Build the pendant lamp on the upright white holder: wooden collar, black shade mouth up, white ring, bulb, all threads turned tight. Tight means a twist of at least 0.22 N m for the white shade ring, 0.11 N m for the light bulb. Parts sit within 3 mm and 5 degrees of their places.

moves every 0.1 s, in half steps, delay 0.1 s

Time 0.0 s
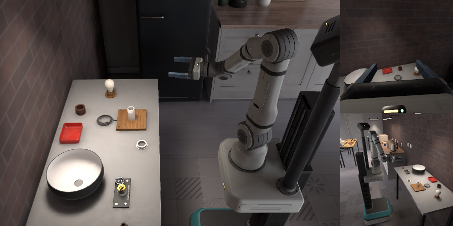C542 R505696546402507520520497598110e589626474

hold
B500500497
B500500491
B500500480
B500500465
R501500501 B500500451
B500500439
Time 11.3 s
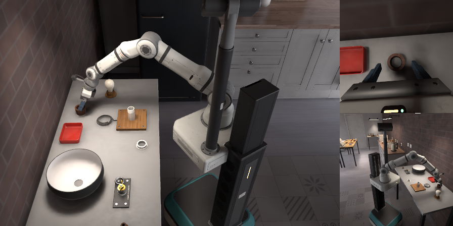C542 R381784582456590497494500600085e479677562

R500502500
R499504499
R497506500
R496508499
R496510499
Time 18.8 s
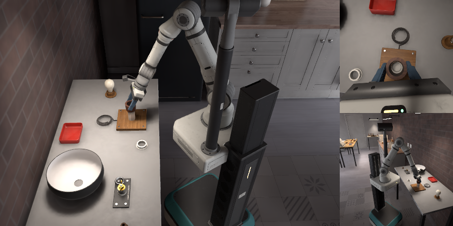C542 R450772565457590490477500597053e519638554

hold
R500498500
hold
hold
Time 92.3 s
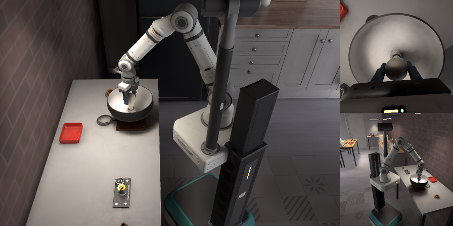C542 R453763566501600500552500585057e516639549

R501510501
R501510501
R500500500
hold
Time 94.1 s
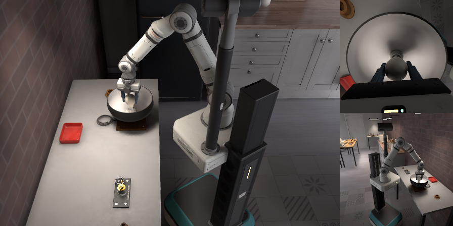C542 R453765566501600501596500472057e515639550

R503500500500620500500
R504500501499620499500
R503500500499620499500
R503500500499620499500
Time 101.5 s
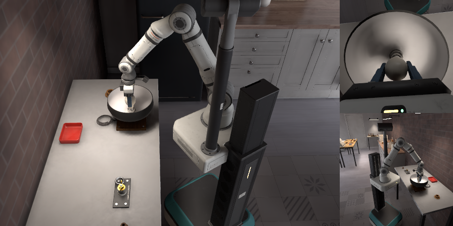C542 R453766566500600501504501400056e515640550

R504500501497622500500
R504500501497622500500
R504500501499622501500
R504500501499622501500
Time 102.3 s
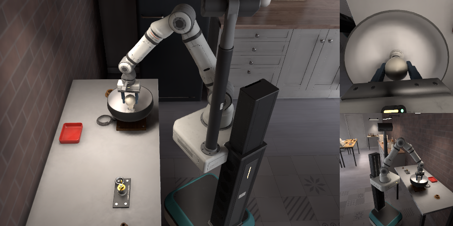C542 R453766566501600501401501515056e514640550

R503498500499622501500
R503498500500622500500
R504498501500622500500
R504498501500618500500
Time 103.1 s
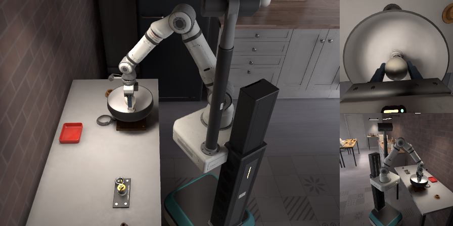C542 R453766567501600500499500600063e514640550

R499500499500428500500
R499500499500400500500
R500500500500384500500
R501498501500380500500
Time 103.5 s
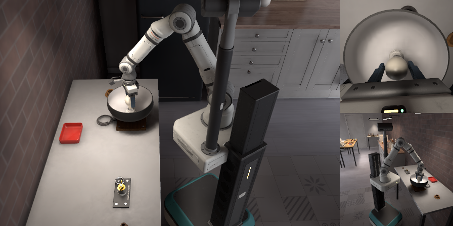C542 R453766566500600500449500586066e514640550

R500500500500380500500
R500500500500382500500
R500500500501382501500
R500500500501380501500
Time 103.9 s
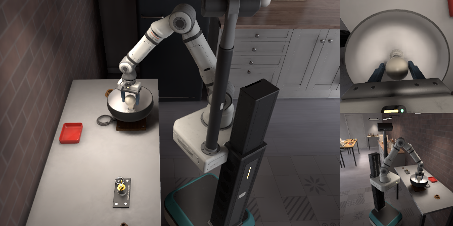C542 R453766566501600500405501530066e514640550

R500500500501380499500
R500500500501380499500
R500498500500382500500
R501498499500382500500
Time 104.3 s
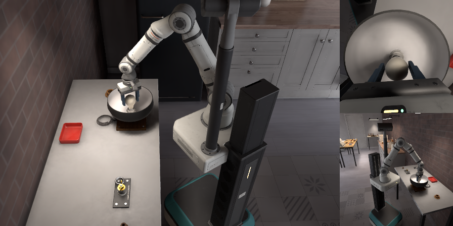C542 R453766567501600500420501441066e514640550

R500500500500382500500
R500500500500380500500
R500500500500380500500
R501498501501380501500
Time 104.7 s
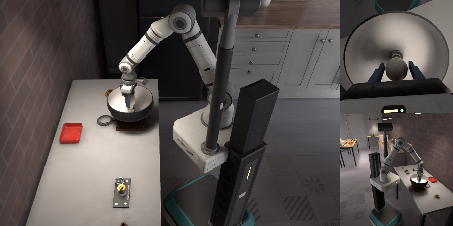C542 R453766566501600500479500402066e514640550

R500500500501380501500
R500500500501382499500
R500500500501382499500
R500500500500380500500
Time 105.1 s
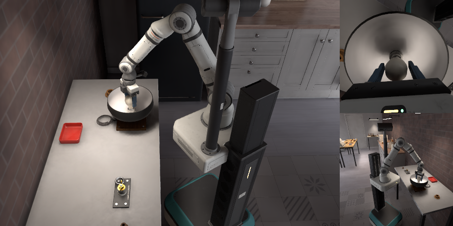C542 R453766567501600500558500419066e514640550

R500500500500380500500
R500500500501382501500
R500500500501382501500
R501498499500380500500
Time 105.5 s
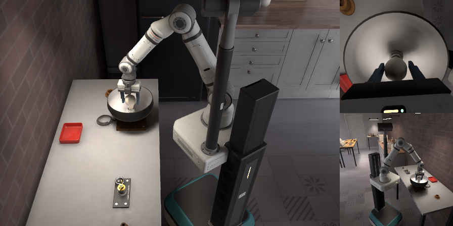C542 R453766567500600500600500498066e514640550

R500498500500380500500
R500500500500386500486
R500500500500408500500
R500500500500434500500
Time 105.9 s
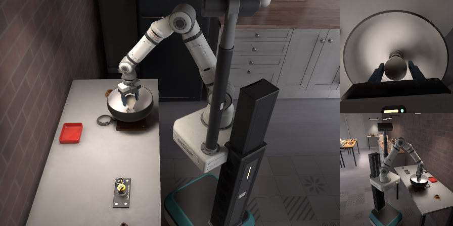C542 R453766567501600500577499564066e514640550

R500500500500464500500
hold
hold
hold
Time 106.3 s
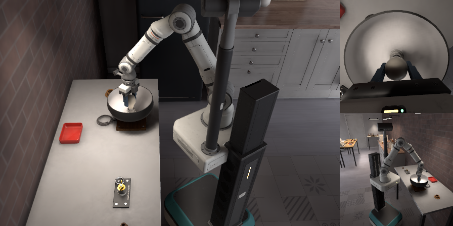C542 R453766566501600500553500585057e514640550

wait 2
R504500501500522500500
R504500501500546500500
R504500501500578500500
R504500501500602500500
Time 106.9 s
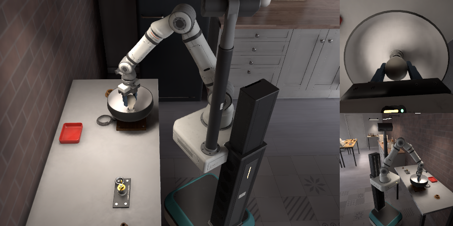C542 R453766566500600500568500573057e514640550

R504500501500618500500
R504500501500622500500
R504500501499622499500
R504500501497622500500
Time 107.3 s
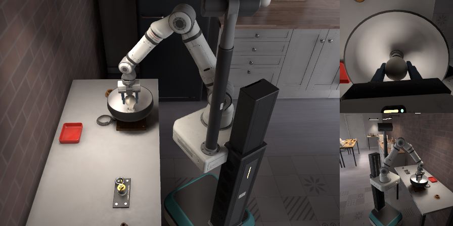C542 R453766566501600501600499502057e514640550

R504500501500622500500
R504500501500622500500
R504500501500622500500
R504500501500622500500
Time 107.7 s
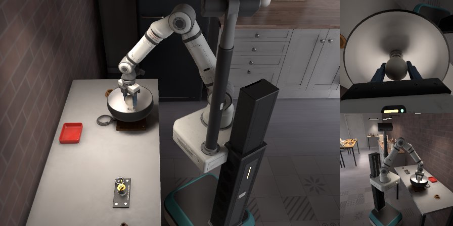C542 R453766566500600500569500428057e514640550

R504500501499622499500
R504500501499622499500
R504500501499622499500
R504500501497622500500
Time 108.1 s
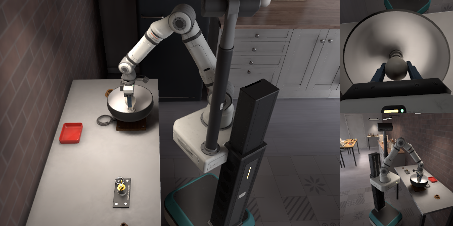C542 R453766566500600501493501400057e514640550

R504500501497622500500
R506500500499622501500
R504500501499622501500
R504500501499622501500
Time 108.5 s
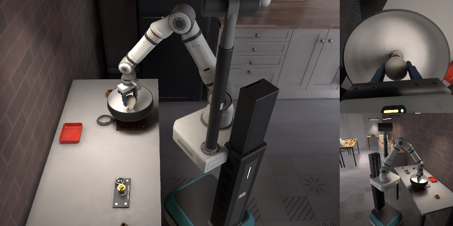C542 R453766567501600501422501438057e514640550

R503500500497622500500
R503500500499622501500
R503500500499622501500
R503500500500622500500
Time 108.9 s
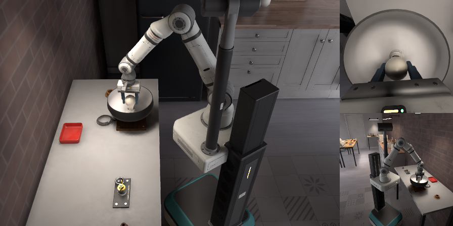C542 R453766566501600500401501516057e514640550

R503500500500622500500
R503500500500622500500
R503500500500622500500
R503500500500618500500
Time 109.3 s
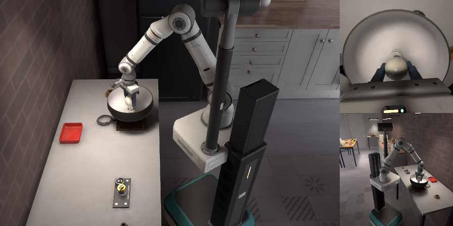C542 R453767566501600500445500584057e514640550

R503500500500596500500
R503500500500564500510
R503500500500516500500
R503498500500472500500
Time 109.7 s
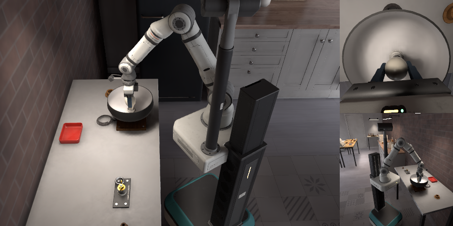C542 R453767566501600500499500600059e514640550

R501498501500430500500
R500500500500400500500
R500500500500386500500
R500500500501382501500
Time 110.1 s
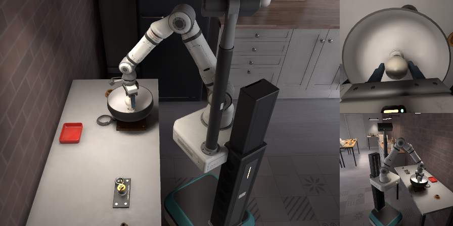C542 R453767566501600500449500586067e514640550

R500498500501382501500
R500500500500380500500
R500500500500380500500
R500500500500382500500
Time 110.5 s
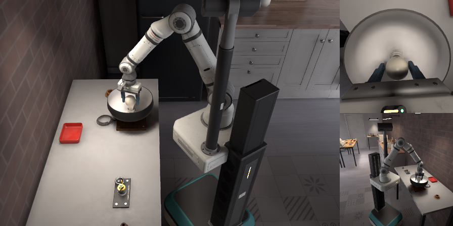C542 R453767566501600500402501520067e514640550

R500498500500382500500
R500498500500382500500
R500500500500382500500
R500500500503382500500
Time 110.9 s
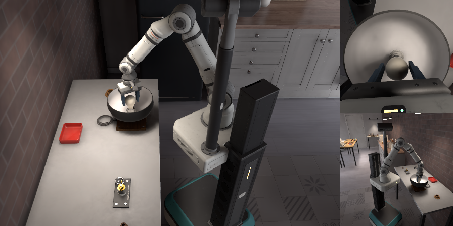C542 R453767566501600500419500442067e514640550

R500500500503380500500
R500500500500380500500
R500500500500382500500
R500500500500386500486
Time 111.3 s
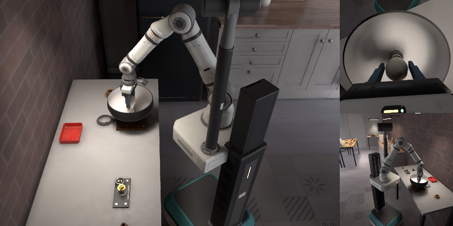C542 R453767566501600500488500401067e514640550

R501500499500408500500
R500500500500434500500
R501500501500466500500
hold
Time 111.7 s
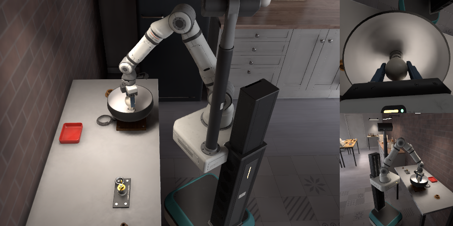C542 R453767567501600500541500409057e514640550

hold
hold
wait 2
R500500500500522500500
R500500500500546500500
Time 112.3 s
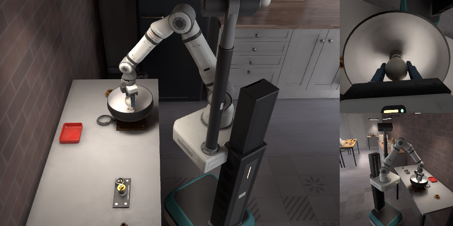C542 R453767567501600500546500411057e514640550

R500500500500572500500
R500500500500590500500
R500500500500598500500
R501500501500600500500
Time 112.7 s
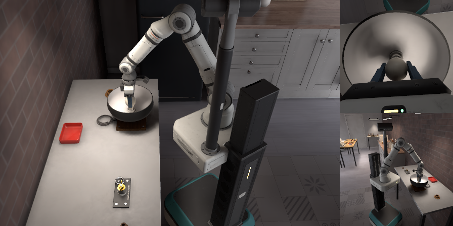C542 R453767566500600500494500400057e514640550

R501500501500600500500
R500500503500598500500
R500500503500584500500
R501500504500568500500
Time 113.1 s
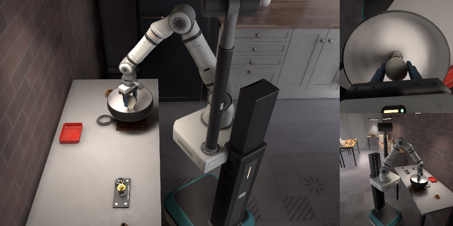C542 R453767566500600500433501426057e514640550

R501500504500550500500
R501500504500536500500
R501500504500530500500
R501500504500528500500
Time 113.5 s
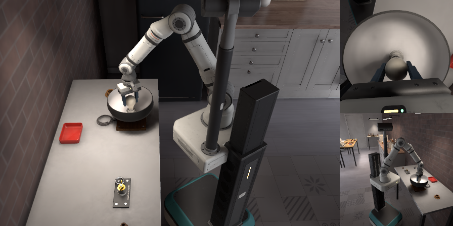C542 R453767566501600501412501452057e514640550

R501500504500528500500
R501500504500528500500
R501500504500528500500
R503500506500528500500
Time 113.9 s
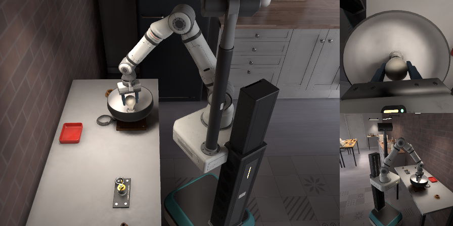C542 R453767566501600501404501470057e514640550

R504500504500528500500
R504500504500528500500
R504500504500528500500
R504500504500528500500
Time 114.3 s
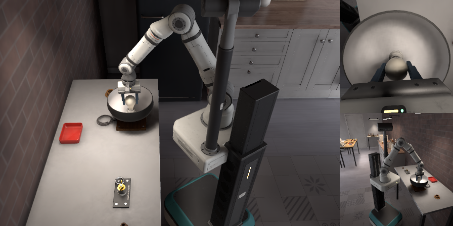C542 R453767566501600501401501489057e514640550

R504500504500522500500
R504500504500516500500
R504500504500512500500
R504500504500510500500
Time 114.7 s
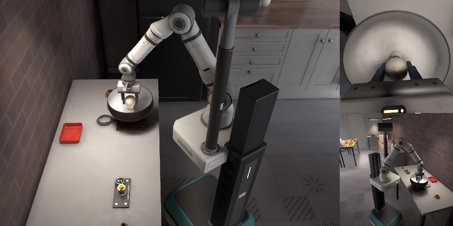C542 R453767566501600500400501502057e514640550

R504500504500510500500
R504500504500510500500
R504500504500510500500
R504500504500510500500
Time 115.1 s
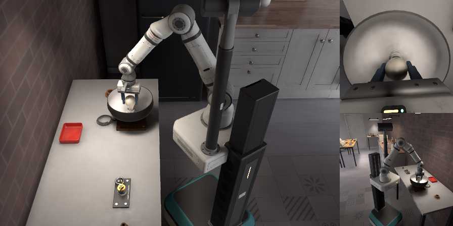C542 R453767566501600500400501509057e514640550

R501500501500498500500
hold
hold
hold
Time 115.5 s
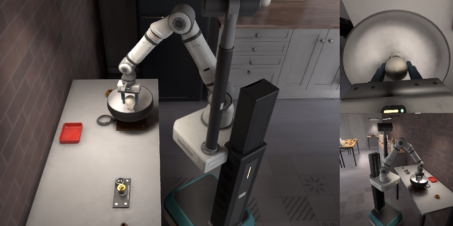C542 R453767566501600500401500510057e514640550

hold
R500500500500514500500
R500500500500526500500
R501500499500524500500
hold
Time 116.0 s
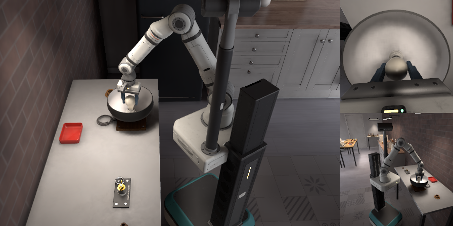C542 R453767566501600500402500520057e514640550

hold
hold
R501500501500502500518
hold
hold
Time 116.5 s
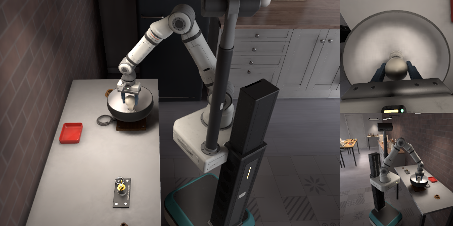C542 R453767566500600500402500522057e514640550

hold
hold
hold
R500490500500500500515
R500474500
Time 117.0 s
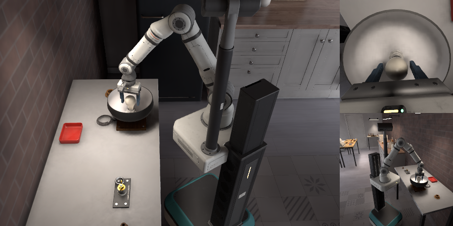C542 R453767566501600500403500523075e514640550

R501454499
R504442499501500504500
R506436497503500511500
R509434497504500518500
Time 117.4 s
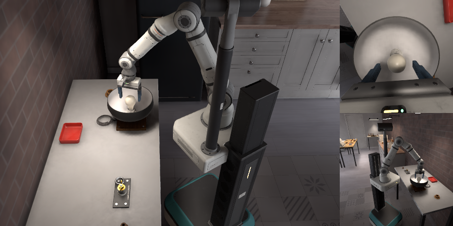C542 R453758566498600501403498523090e519637548

R511434497505500523500
R514434497508500528500
R516438496508500531500
R517440495509502533500
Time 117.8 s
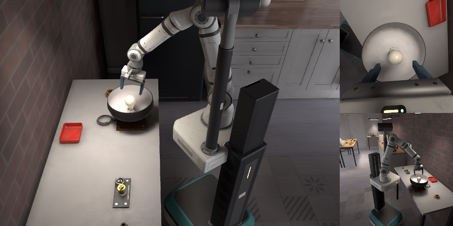C542 R455745566481598506405480522090e535630544

R516448496508502528500
R511456497507500524500
R507470499504498516500
R503486500501500507500
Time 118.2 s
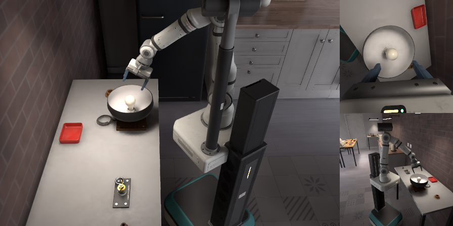C542 R458735565463592510410461521090e552627540

R500496500
hold
hold
hold
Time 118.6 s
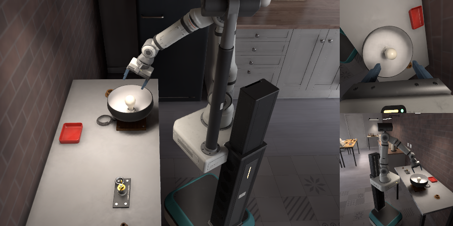C542 R459734565461592511411460521090e555627539

hold
hold
hold
hold
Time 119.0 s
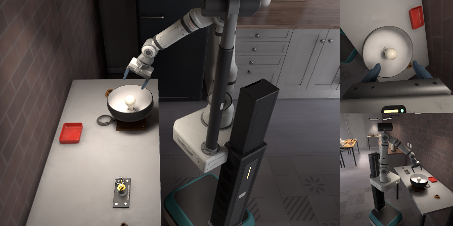C542 R459734565461592511411460521090e555627539

hold
hold
hold
hold
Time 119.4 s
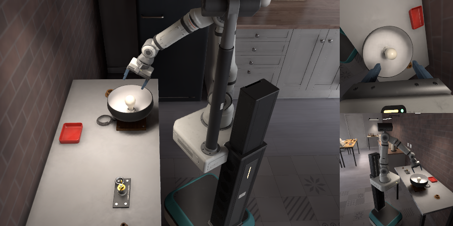C542 R459734565461592511411460521090e555627539

done
